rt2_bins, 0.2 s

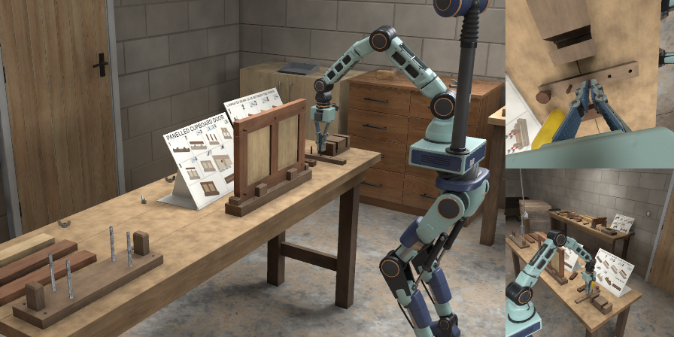R 563 41 64, 0 1 -100, -100 -2 0, 6. Base. Camera -825 2538 905, 55 -77 -32, -82 -58 0

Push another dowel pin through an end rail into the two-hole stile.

0 128 129 146 128 126 128 255 128 128 128
